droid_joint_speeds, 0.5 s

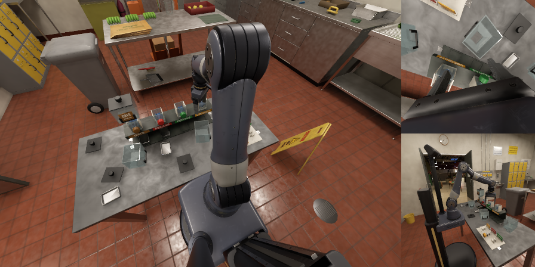R joints 12 29 86 1 67 -54, 488 -84 234, -3 2 -100, -67 74 3, 91. Torso joints 558. Base. Head -24 56. Camera 6 125 751, 51 -22 -83, -40 -92 0

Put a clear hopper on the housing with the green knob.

[-0.04, -0.17, 0.60, -0.02, -0.49, -0.89, 0.00, 0.000, 0.000, 0.000, 0.000, 0.00, 0.00]
